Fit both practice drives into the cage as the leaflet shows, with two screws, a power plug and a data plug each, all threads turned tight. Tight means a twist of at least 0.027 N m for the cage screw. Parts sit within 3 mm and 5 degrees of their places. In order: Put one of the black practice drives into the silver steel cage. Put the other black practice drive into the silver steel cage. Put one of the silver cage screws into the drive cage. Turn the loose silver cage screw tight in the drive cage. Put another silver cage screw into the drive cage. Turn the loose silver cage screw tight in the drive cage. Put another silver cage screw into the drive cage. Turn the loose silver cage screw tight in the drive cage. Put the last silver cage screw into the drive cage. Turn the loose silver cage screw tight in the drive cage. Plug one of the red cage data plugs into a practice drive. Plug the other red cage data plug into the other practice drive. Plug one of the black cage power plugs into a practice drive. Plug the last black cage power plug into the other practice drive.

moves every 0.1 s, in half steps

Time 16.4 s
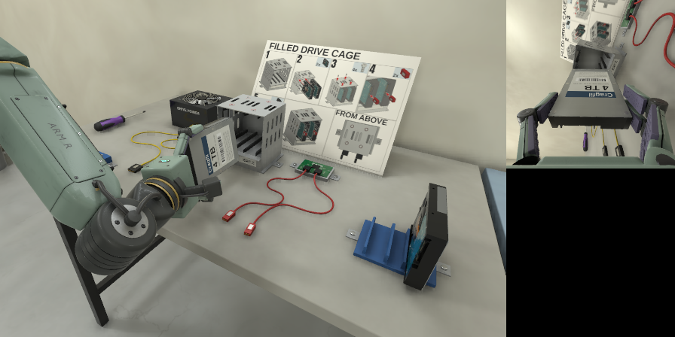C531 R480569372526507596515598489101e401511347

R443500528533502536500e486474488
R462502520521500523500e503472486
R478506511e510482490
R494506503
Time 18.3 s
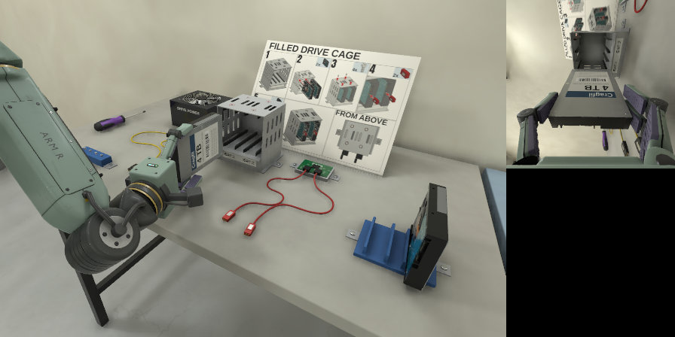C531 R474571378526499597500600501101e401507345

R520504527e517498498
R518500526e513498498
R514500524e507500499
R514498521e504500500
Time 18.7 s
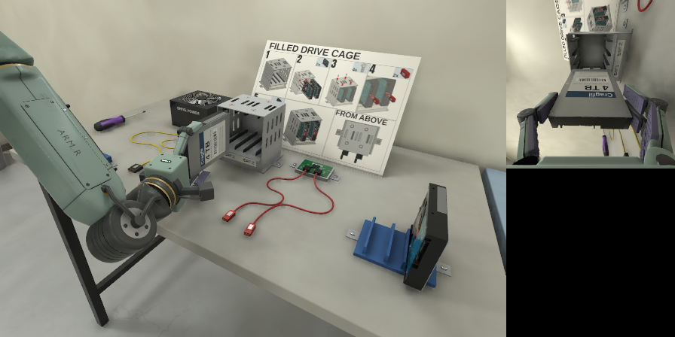C531 R478571383526499597500600501101e403507345

R514498521e507500499
R514498524e507500499
R516498529e507500499
R518498533e509502500
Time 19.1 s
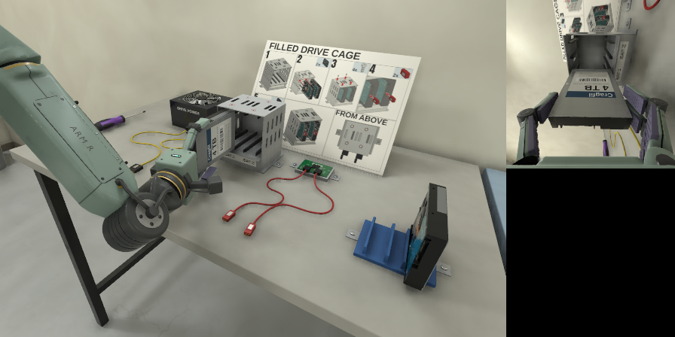C531 R481571389526498597500600502101e405507345

R521498537e512500500
R522498539e513502501
R523498542e514500499
R523498542e515500497
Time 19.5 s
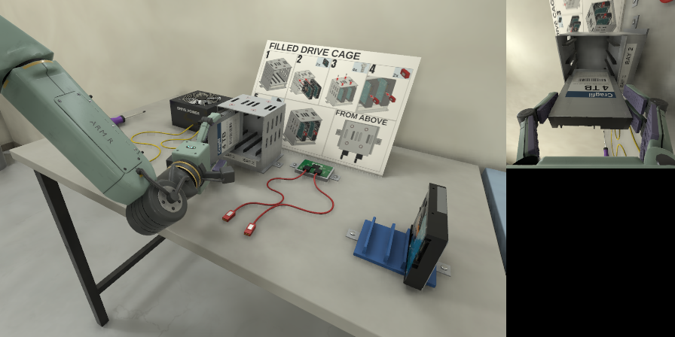C531 R486571397526498597500600502101e407507345

R522498539e515500497
R516498529e513500498
R512498520503502499500e510500499
R506498510
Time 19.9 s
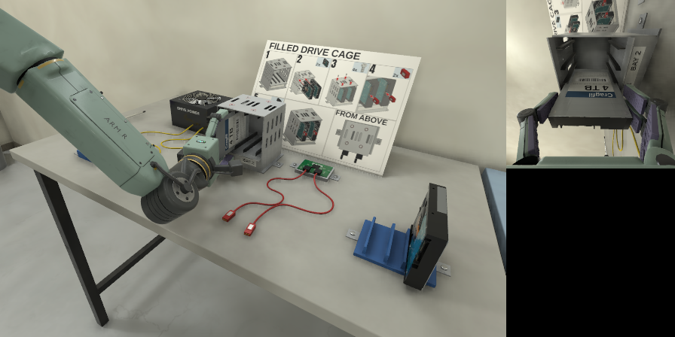C531 R489572403526498596501600502101e410507344

hold
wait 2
R498498499502500501500
R498498499500500500519
hold
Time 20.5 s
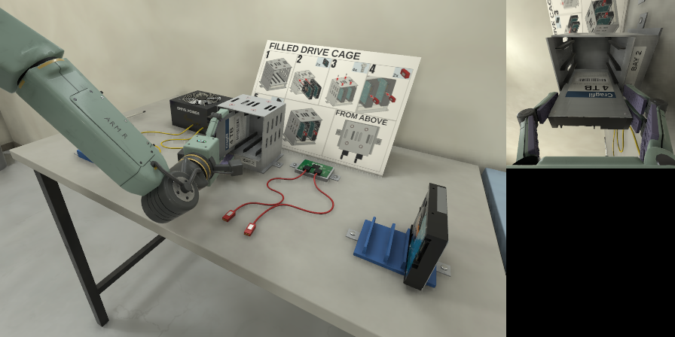C531 R489571403526498596500600502102e410507344

R500500500
hold
hold
hold
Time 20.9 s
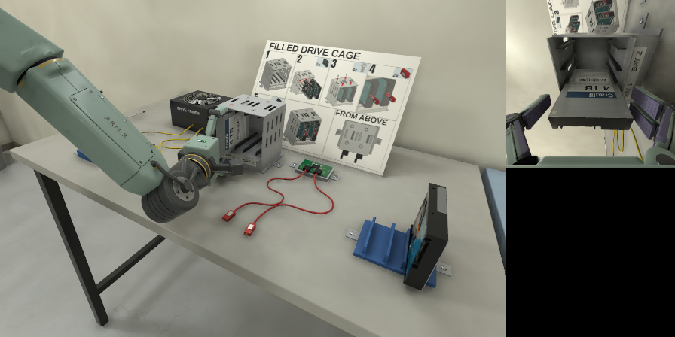C531 R489571403526498596501600502120e410507344

R499500497
R493500487
R487498474e487498502
R476496457499498502500e477500504
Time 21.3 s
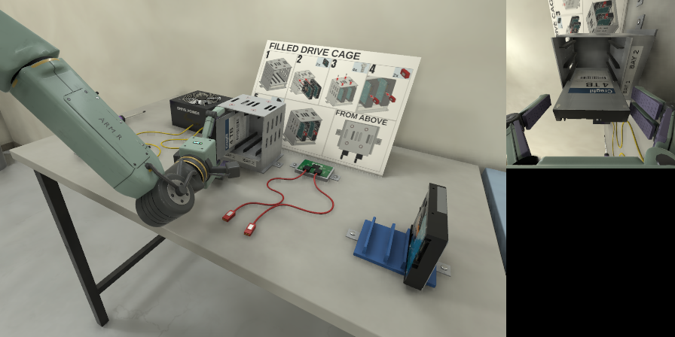C531 R487571399526498596500600502120e409507344

R469494444496498498500e469500503
R468492450489500483500e456502505
R474490465479500463500e431522517
R484492484466498442500e400568536
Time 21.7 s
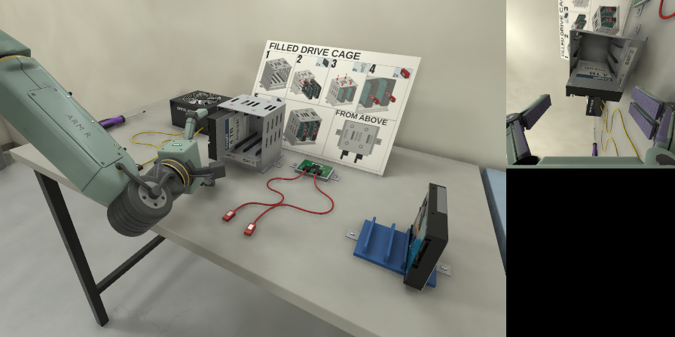C531 R481569390526505596517598491120e399508346

R492492498454496427500e385600539
R494488506449496419500e392594525
R494486506450496417500e410572510
R495486504450496417500e420558500
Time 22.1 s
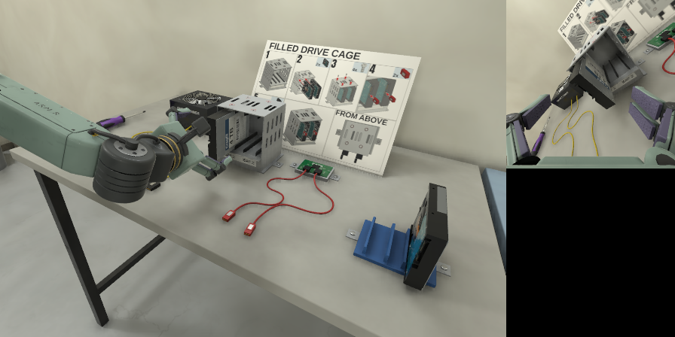C531 R480567391531524592567563461120e378526352

R498488504450496420500e426568498
R498490504454498429500e434578496
R498490504461498438500e444578494
R499492502472498455500e464558494
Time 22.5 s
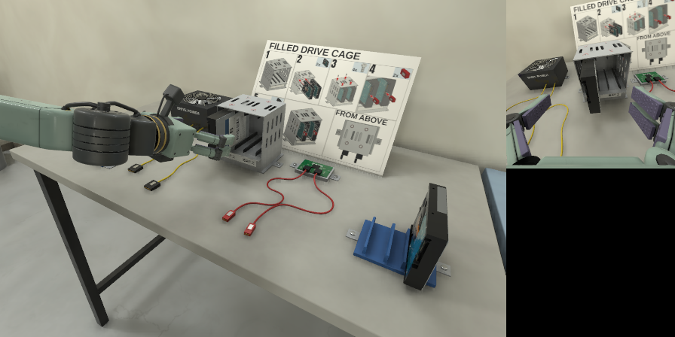C531 R480565391543534584587510451120e364541351

R500496500481500472500
R500498500492500486500
hold
hold
hold
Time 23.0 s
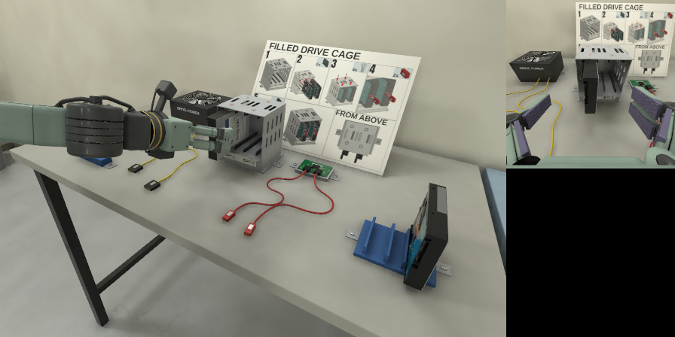C531 R480564391546534582587499451120e361546350

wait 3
R500502500
hold
hold
R501500498
hold
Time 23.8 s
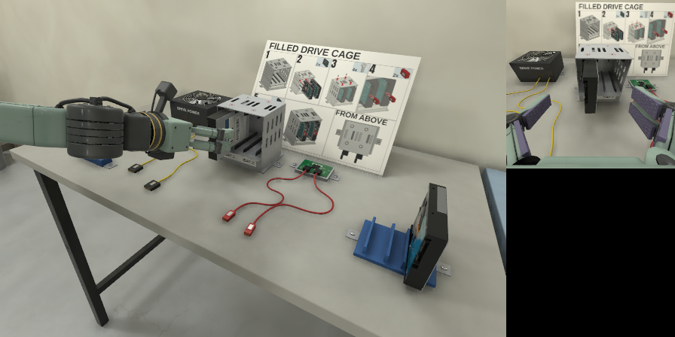C531 R480565391546534582587500451120e361546350

R502500501500500500460
R503502506500500500460
R505504512500500500460
R507506516500500500460
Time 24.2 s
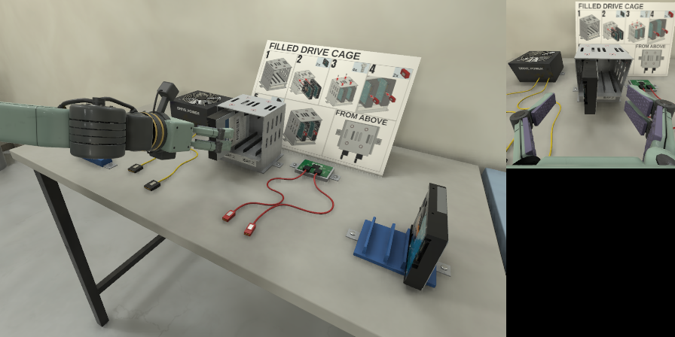C531 R480565392546534582587500451105e362547350

R511508517500500500460
R511508517500500500460
R508508518500500500460
R508506518500500500460
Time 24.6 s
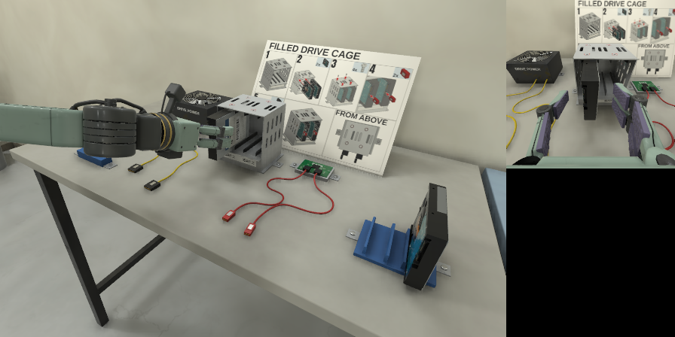C531 R482567396546534582587500451069e364548351

R508506518
R509506516
R508506514e504494502
R504504509e502494501
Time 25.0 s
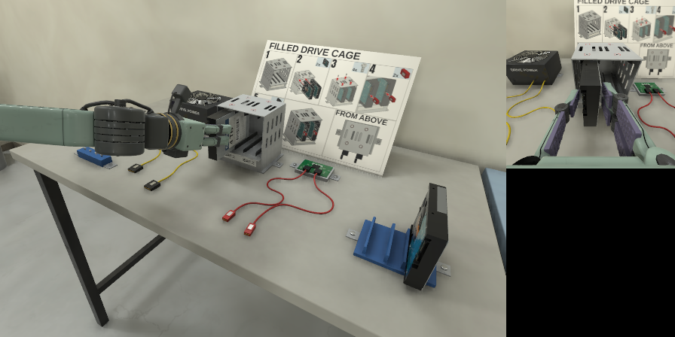C531 R484568400546535582587500451038e365548352

Re500496500
hold
hold
R500500500500502500462
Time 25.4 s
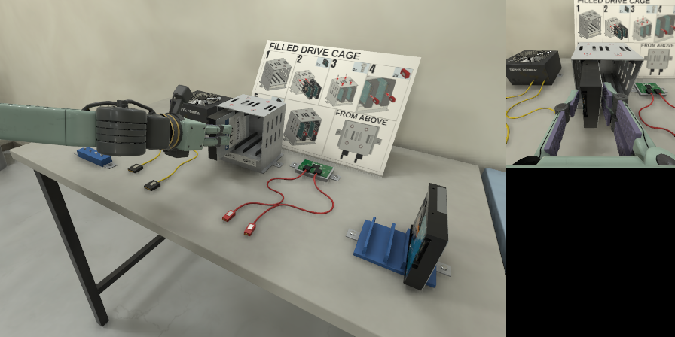C531 R484568400546534582587500451038e366548352

hold
hold
hold
hold
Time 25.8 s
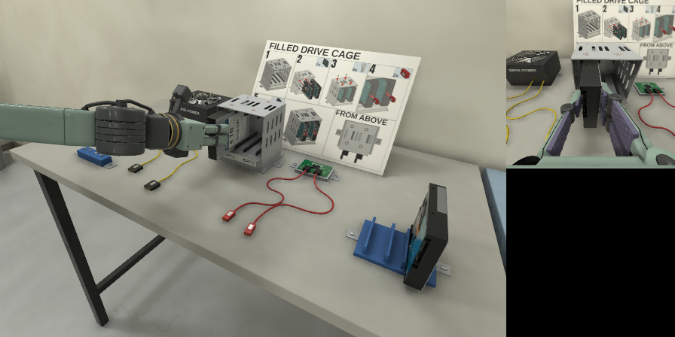C531 R484568400547534581587500450025e365548352

hold
hold
hold
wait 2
R506500510
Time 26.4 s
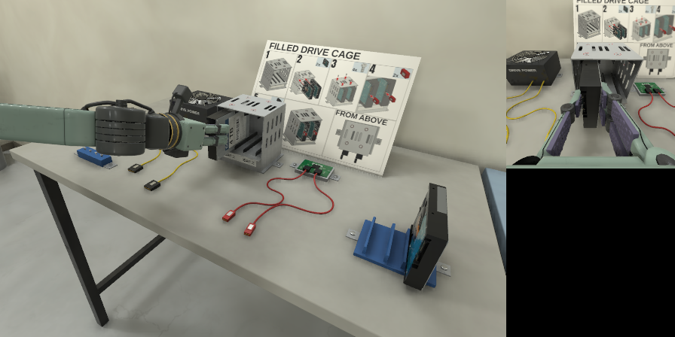C531 R484568400547534581587500450025e365548352

R514500521
R518500530
R519500531
R517500528
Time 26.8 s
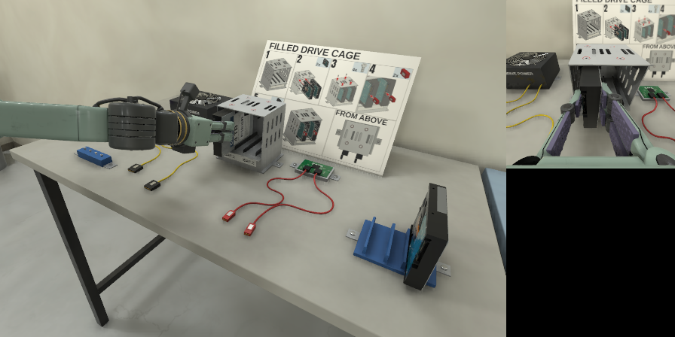C531 R487568405547534581587500450025e368549353

R514500521
R508500514
R508500511
R505500507
